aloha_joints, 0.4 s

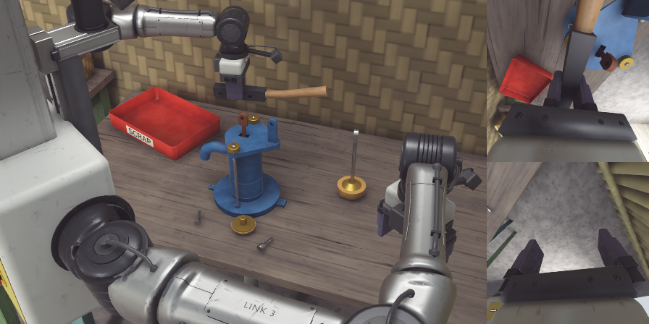R joints 103 71 -93 109 97 -97 39, 460 -400 357, 0 0 -100, 0 -100 0, 94. L joints 94 42 -95 86 93 -88 -6, 593 258 285, -1 0 -100, -76 -64 0, 22. Torso joints 313. Base. Camera -157 -811 1083, 46 64 -62, 80 -60 -4
[1.638, 0.732, -1.658, 1.504, 1.625, -1.537, -0.101, 0.23, 1.802, 1.234, -1.628, 1.902, 1.694, -1.699, 0.673, 1.00, 0.313, 0.000, 0.000, 0.000]

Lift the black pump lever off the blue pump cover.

[1.518, 0.815, -1.686, 1.396, 1.562, -1.416, -0.153, 0.13, 1.800, 1.234, -1.629, 1.901, 1.692, -1.696, 0.672, 1.00, 0.315, 0.000, 0.000, 0.000]
